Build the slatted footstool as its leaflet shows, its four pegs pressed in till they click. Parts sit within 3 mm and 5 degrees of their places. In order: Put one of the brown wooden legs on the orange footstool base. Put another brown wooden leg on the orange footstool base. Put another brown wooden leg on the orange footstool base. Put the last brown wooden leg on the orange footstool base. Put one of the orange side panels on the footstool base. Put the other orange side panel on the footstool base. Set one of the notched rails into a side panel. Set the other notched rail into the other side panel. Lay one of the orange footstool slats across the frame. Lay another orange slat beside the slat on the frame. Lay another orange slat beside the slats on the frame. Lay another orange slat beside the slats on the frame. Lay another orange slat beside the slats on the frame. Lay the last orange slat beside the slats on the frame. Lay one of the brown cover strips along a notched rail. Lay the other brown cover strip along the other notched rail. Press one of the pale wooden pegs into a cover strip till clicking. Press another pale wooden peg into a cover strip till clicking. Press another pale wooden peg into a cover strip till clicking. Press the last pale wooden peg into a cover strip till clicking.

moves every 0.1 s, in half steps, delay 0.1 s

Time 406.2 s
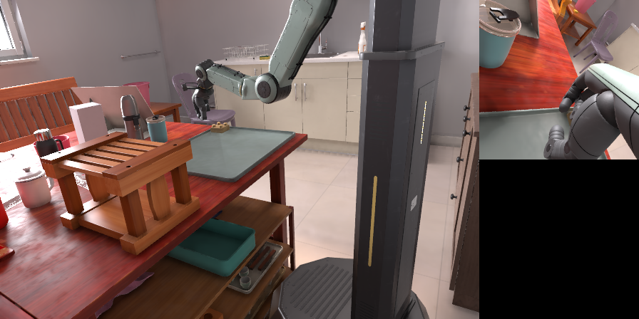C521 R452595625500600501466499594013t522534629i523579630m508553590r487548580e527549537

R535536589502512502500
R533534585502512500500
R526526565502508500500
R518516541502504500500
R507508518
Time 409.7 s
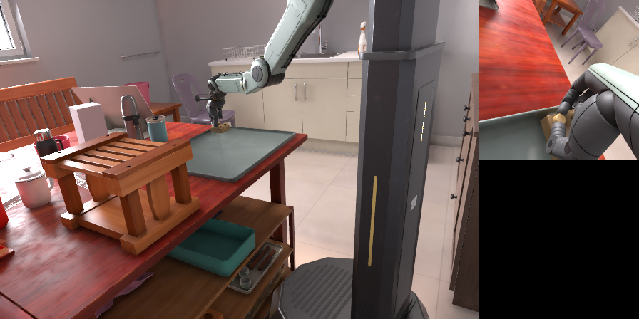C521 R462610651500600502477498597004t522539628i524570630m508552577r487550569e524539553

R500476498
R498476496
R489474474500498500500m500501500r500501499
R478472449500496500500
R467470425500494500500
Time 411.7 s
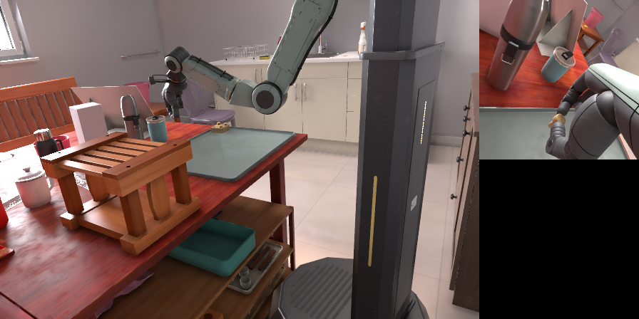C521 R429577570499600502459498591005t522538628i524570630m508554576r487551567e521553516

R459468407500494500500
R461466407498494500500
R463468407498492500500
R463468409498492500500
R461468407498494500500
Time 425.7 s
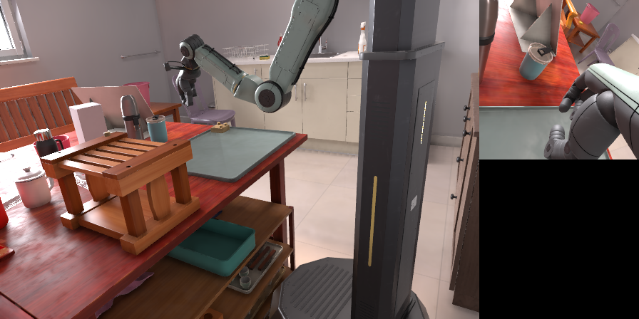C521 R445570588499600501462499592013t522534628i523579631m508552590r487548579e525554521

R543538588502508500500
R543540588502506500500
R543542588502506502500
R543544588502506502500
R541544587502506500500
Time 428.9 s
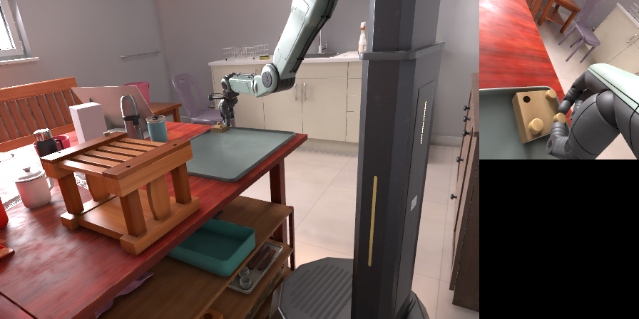C521 R477612653499600502477498597005t522539628i524573630m508552590r487548579e533544552

Rt501503498i501496498m500499496r500500496
Rm500500496
Rt500504499i500495499m500500496r500500496
Rt500504499m500500496r500500497
Ri501495499m500500496r500500497
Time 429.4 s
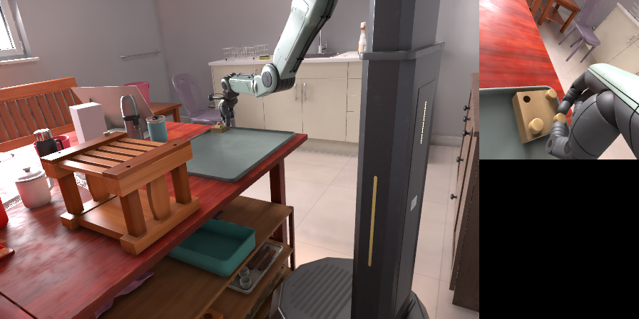C521 R477612654499600502477498597004t522539628i524571630m508552585r487548575e533544552

Rt501505498i501494498m500500496r500501497
Rm500500496r500501497
R500496498m500500497r500501497
R500490498
R500482500m500501498r500501498
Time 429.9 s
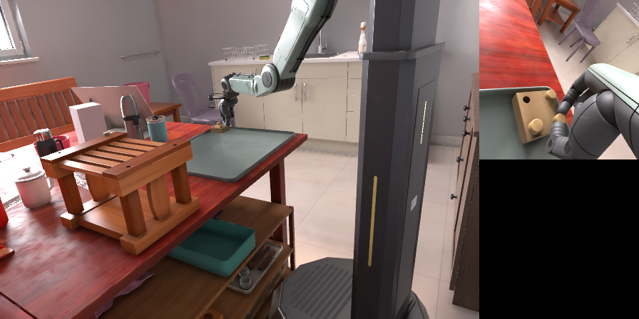C521 R477612653499600502477498597003t522539628i524571630m508552578r487549570e533544551

R500476500
R500476500
R498476496m500501499r499502499
R495474470500494500500
R494472440500486500500
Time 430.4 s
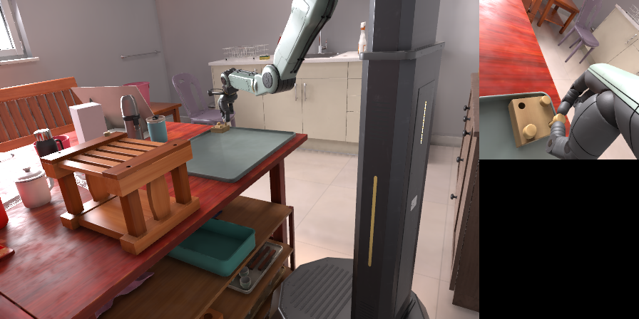C521 R476606653499600502477498597004t523539628i524570630m508553576r487551568e533545551

R491474414500480500500
R486472400500478500500
R486474396498478500500
R486474396498476498500
R488474398498476498500
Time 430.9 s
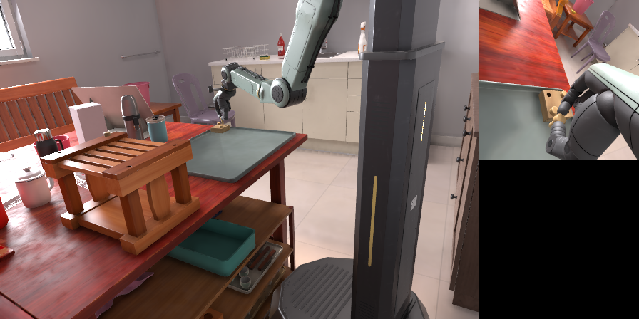C521 R474598630499600503460497592004t523539628i524570630m508554576r486552567e540555534

R488474396498476500500
R486474396498476500500
R486474396498476500500
R486472396496476500500
R488472396496476500500
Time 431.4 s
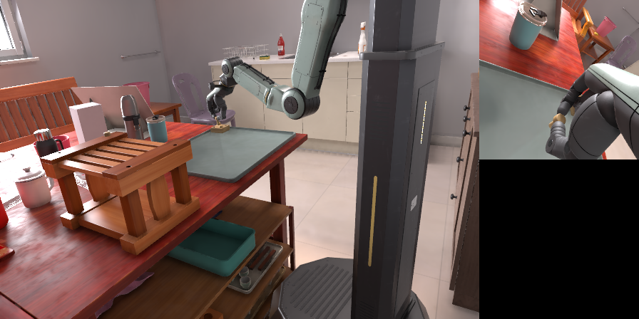C521 R471590602499600503441497581004t523539628i524570630m508554576r486552567e548561518

R486474396498476500500
R486474396498476500500
R486472396498476500500
R486474396498476498500
R486474396498476498500
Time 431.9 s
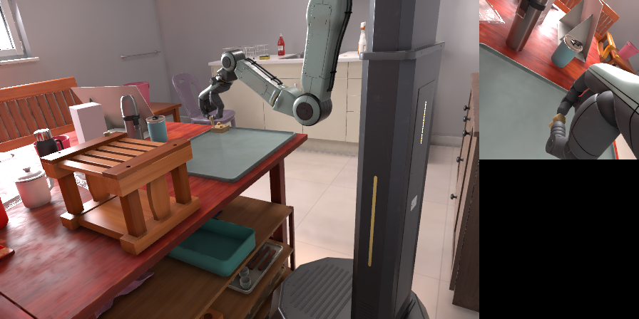C521 R467582573498600503424497565004t523539628i524570630m508554576r486552567e555564507

R488472396496476500500
R486472396496476500500
R486474396498476500500t500505499i501494497
R486472396498478500500
R486472396496478500500
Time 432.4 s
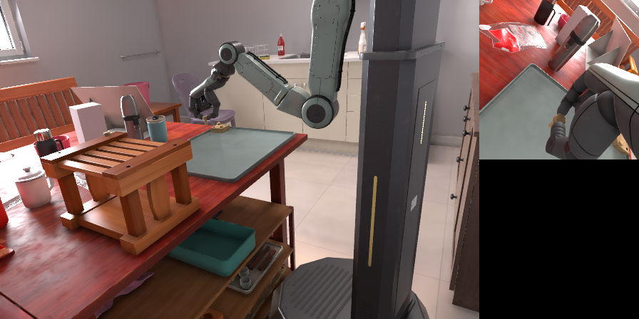C521 R464575544498600502412497547004t523539628i524570630m508554576r486552567e559564502

R486472396498476500500
R486472396498476500500
R486472396498476500500
R486472396498476500500
R486472396496476500500
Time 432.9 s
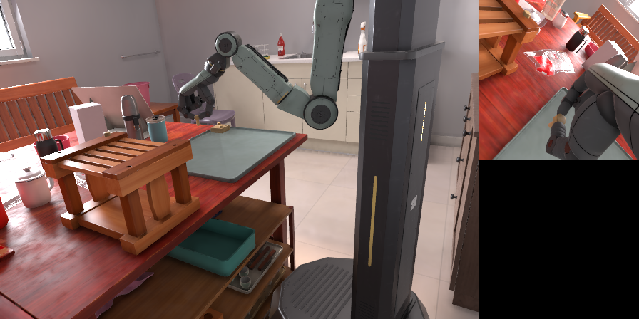C521 R461567516498600502404497527004t522539628i524570630m508554576r486552567e558564500

R486472394496476498500
R486472394498476498500
R486472394498476500500
R486472396498476500500
R486472396498476500500
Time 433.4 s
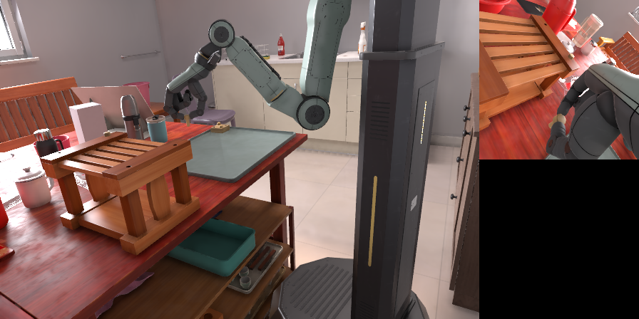C521 R458559487498600501400498505004t522539628i524570630m508554576r486552567e549563497

R486470396498476500500
R486472398498476500500
R489488406498478500500
R491506422498482500500
R494530456
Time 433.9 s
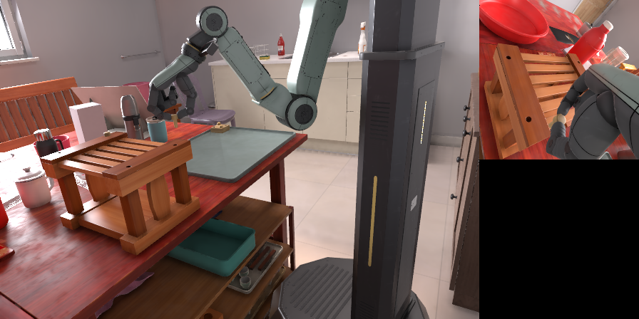C521 R454553460498600501401498483004t522539628i524570630m508554576r486552567e537560489

R497546486
R500534498498498500500
hold
hold
R500504500
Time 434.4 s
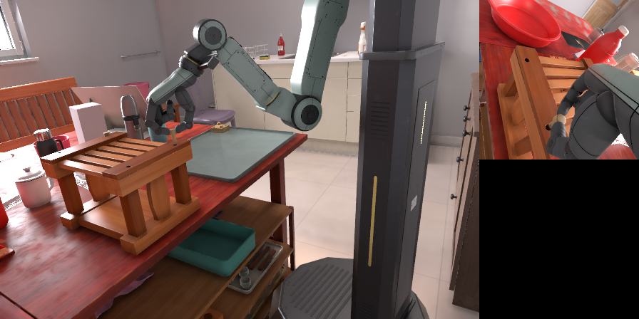C521 R454560454498600500402498478004t522539628i524570630m508554576r486552567e541561489

R500506502498500500500
R500506502
R500506500498500500500
R500506500
R500506500
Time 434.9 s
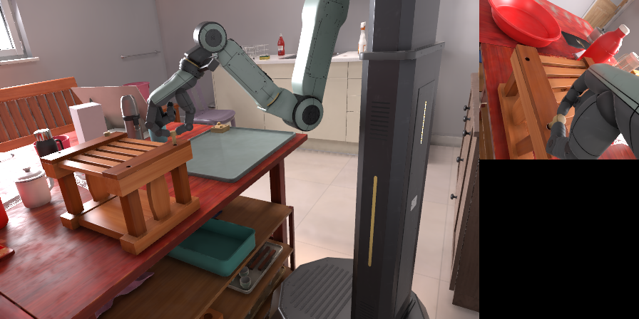C521 R454561454498600499402498478004t522539628i524570630m508554576r486552567e542562490

hold
R500500498
R500500498
R502502500
R502504502
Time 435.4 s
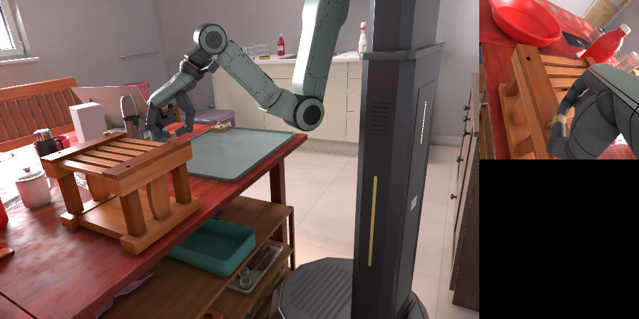C521 R454562453498600499402498478004t522539628i524570630m508554576r486552567e543562490

R500504500
R500508500
R500512500
R500510500
R500510502
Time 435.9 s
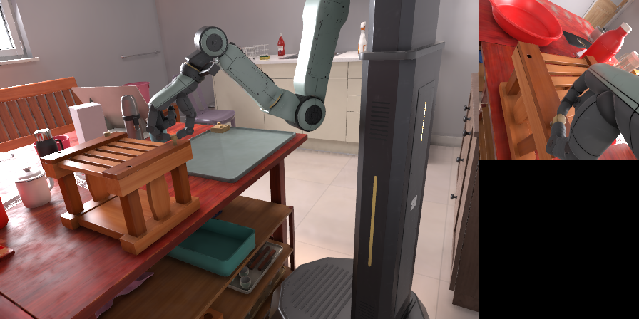C521 R454564454498600499402498478004t522539628i524570630m508554576r486552567e544562490

R500510502500500500500
R500506500
hold
hold
Rt501504499i501496499
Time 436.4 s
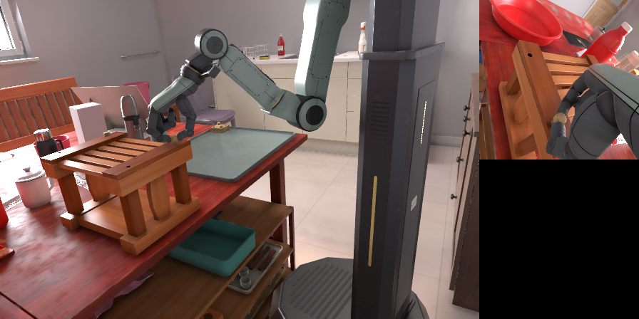C521 R454565454498600498402498478004t522539628i524570630m508554576r486552567e545562491

Rt500501500i500499500
Rt500499500i500501500
hold
Rt500499500
Rt500499500i500501500
Rt500496500i499503500
Rt500495500i499505500
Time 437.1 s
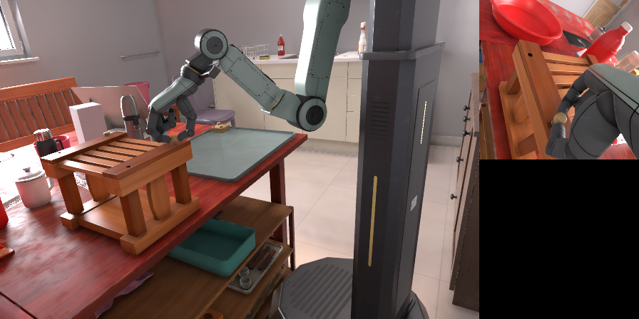C521 R454565454498600498402498478007t522537629i524572630m508554576r486552567e545562491

Rt500497500m500500501r500499501
Rt500501500i499503500m500499507r500498505
Ri500502500r501497508
R500494500m500500507r501497508
R500486500m500500507r500499506
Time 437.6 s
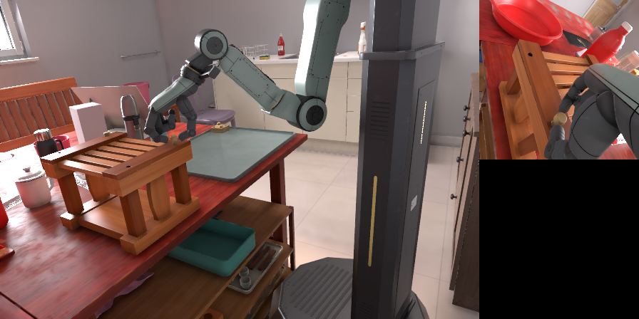C521 R454565454498600498402498478012t522534629i523577630m508553581r486550572e545562491

R496482500502500500500m500500506r500500504
R490484498
R480490497m500500502
R476498495r500500501
R484508497
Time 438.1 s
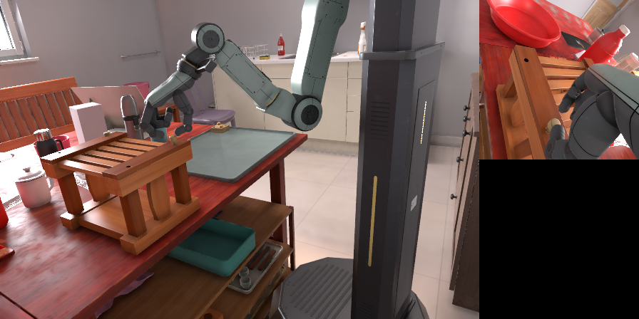C521 R451561453498600499402498478012t522535629i524578630m508553589r487549579e541561489

R494512498
R498516500t501500500
R498518500
R498520498t501501500
R498520498
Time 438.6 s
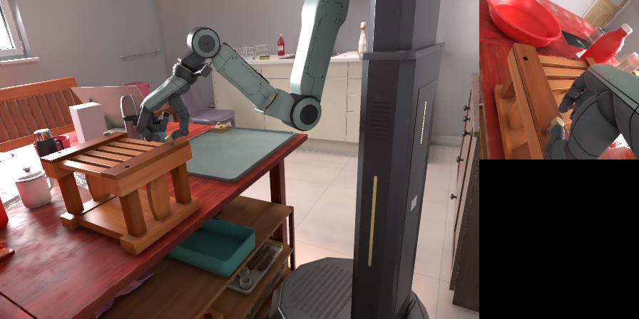C521 R449564453498600499402498478012t522534628i524578630m508552589r487549580e541561489

R498520500
R498516500
R498516498
R496514498
Ri500500501
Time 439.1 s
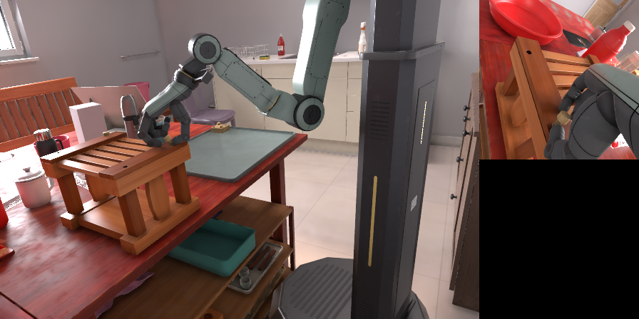C521 R450567453498600499402498478012t522534628i524578630m508552589r487549580e543562490

Rt501502501
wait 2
R496508498i499501501
R496502498
R496494498
R500486498t501503500
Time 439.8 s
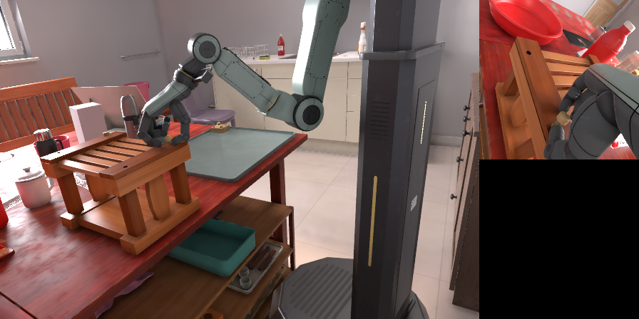C521 R449567453498600499402498478013t522533629i523578631m508552589r487549580e543562490

R508484500
R516488503t501504499
R522496505t500500499
R522502505t499499500
R514510503t499498500
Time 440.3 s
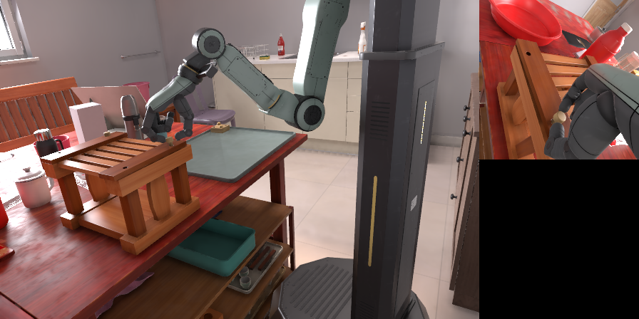C521 R453565454498600499402498478010t523536629i523579631m508553589r487549580e543562490

R504516502
R500514500
R500510500i500499499
hold
R500502500
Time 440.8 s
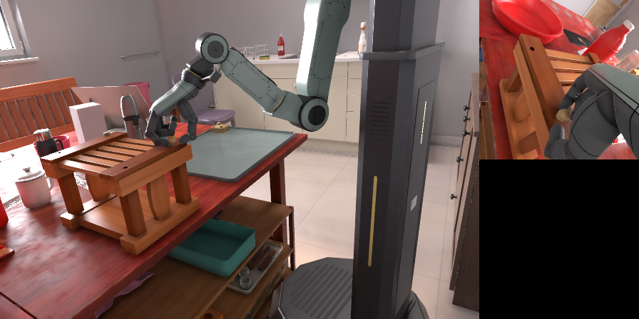C521 R454567454498600499402498478012t522535629i523578630m508553589r487549580e547563491

Rt500502500i500499500
Rt500505500i500496501
hold
Ri501495500
Ri500501500
Rt500501500
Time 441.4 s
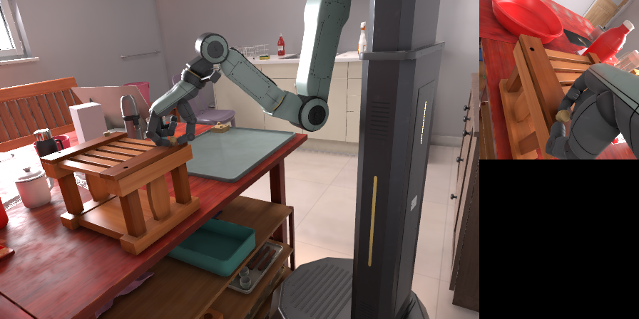C521 R454567454498600499402498478005t522539629i524574631m508552589r487549580e547563491

Rt500501500
Rt500503500
Rt500499500i500499500
Rt500501499i500497499m500500498r500500498
Rt500501499i500496499m500499496r500500496
R500498500t500503499
Rm500500496r500500496
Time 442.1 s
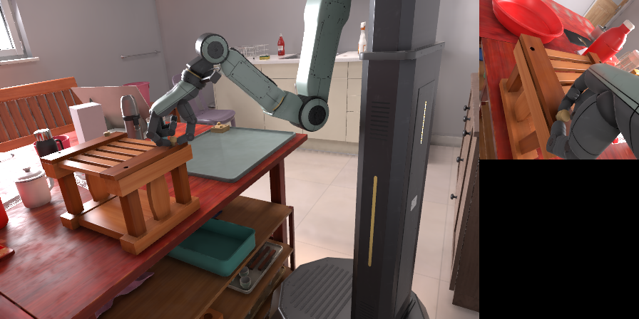C521 R454568454498600499402498478003t522541628i524574630m508552587r487549577e547563491

R500496500m500500496r500500497
R500496500t500502499i500498499m500500496r500500497
Rm500500496r500501497
Ri500498500m500500497r500501497
Rt500501500m500501497
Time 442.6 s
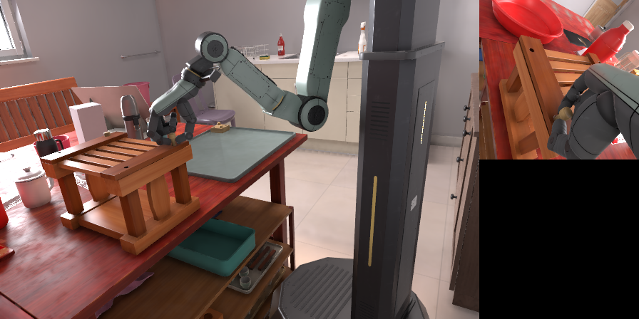C521 R454567454498600499402498478000t522543627i524571629m508552580r487549572e546563491

Rt500502500i500498500r500501498
hold
Rt500501500i500499500r500501500
Rt500499500i500501500m500499501r500499501
hold
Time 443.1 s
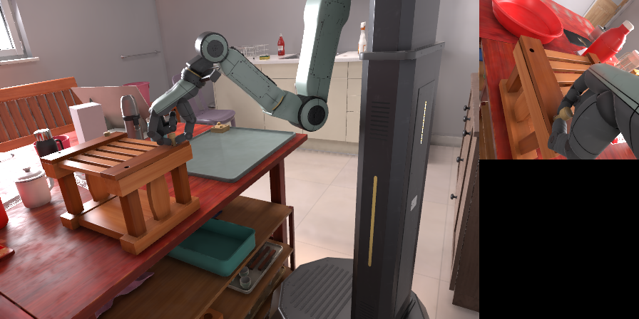C521 R454567454498600499402498478000t522544628i524571630m508553578r487551570e546563491

Rt500498500i500502500
Rt500498500
Rt500496500i499503500m500500501r500500501
Rt500493500i499505500m500500505r500499505
Rt500494501m500500507r500499507
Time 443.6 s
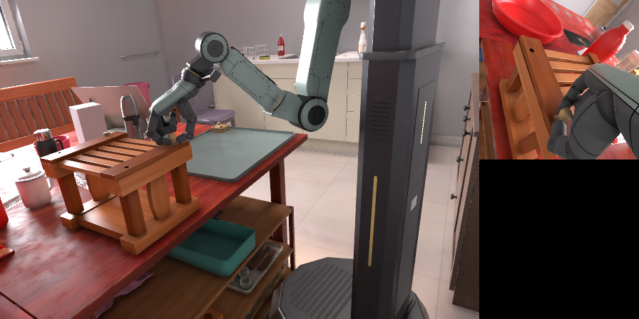C521 R454567454498600499402498478003t522540628i524574630m508552580r487550571e546563491

Rt500496501m500500507r500499506
Rt500498501i500501501m499501505r500500504
hold
Rm500501502
Rm500500501r500500501
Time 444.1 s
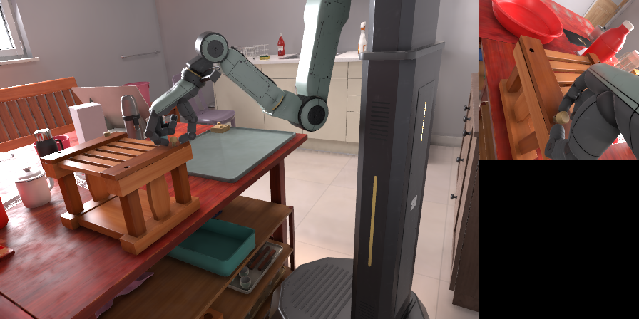C521 R454567454498600499402498478011t522535629i523578631m508553589r487548580e546563491

Rm500500501
hold
R500496500t500499500i499501500
R498494502
R498494502500492500500i500501500
R498496500500480500500
R498498500500470500500
